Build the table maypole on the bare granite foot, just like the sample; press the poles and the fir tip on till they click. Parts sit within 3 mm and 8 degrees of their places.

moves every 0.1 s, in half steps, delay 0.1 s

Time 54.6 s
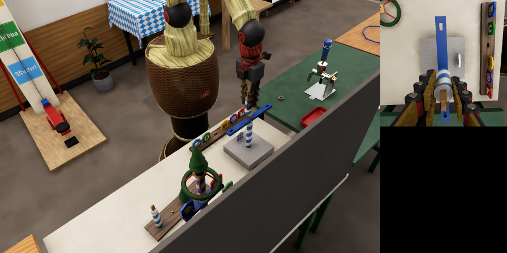C544 R536677458501600500438500578022e496541528

R513516513
R508516507
R501512503
R497510501
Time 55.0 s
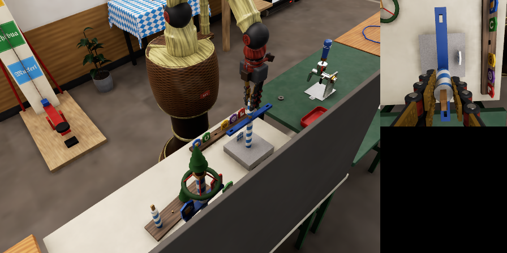C544 R539681460500600500438500578022e498542527

R495510503
R496510501
R497506501
R497502501
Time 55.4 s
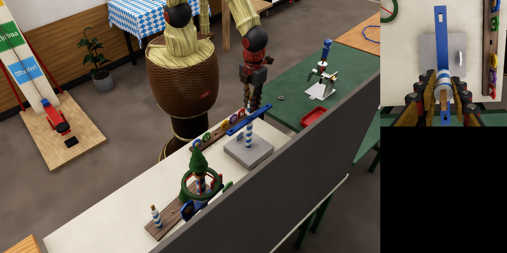C544 R539683460500600500438500578022e499543526

hold
R497498501
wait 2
R497502501
R497510501
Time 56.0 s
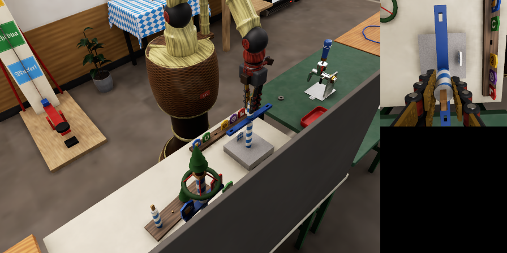C544 R539684460500600500438500578022e499544525

R497514501
R497514501
R497514501
R497518501
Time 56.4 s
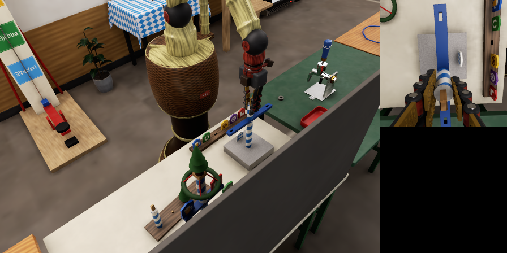C544 R539686460500600500438500578022e499545524

hold
hold
R497510503
R497502503
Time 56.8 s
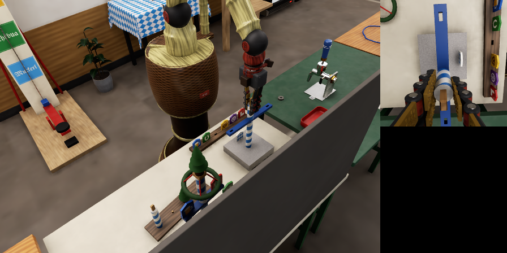C544 R539686460500600500438500578022e500545524

R497496503
R497492503
hold
hold
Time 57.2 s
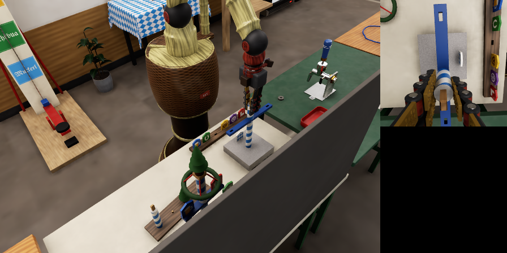C544 R539686460500600500438500578022e499544525

R497492501500500500519
hold
hold
hold
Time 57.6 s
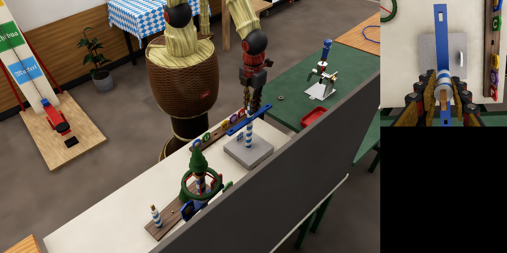C544 R539685460500600500438500578025e499544525

hold
R497498501
hold
hold
